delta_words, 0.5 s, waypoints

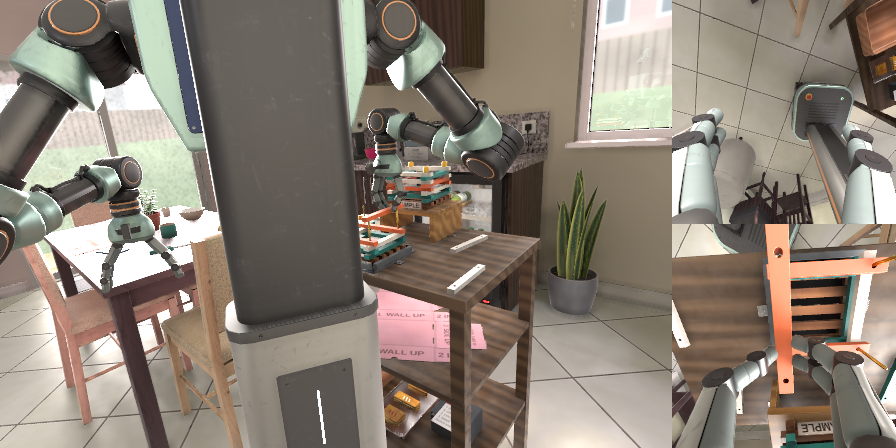R 131 230 1014, -1 100 -1, -71 0 71, 13, tips 0 -15 145, 12 15 147, -12 15 146. L -461 283 755, 0 100 0, 96 0 27, 126, tips 0 75 145, 12 -74 147, -12 -74 147. Base. Camera 385, -2 26 97, 100 9 0

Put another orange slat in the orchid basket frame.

R left 1 down 7 tipaway 0 close 13t500511496i500489496m500492497 L right 0 tipaway 0 B500500500
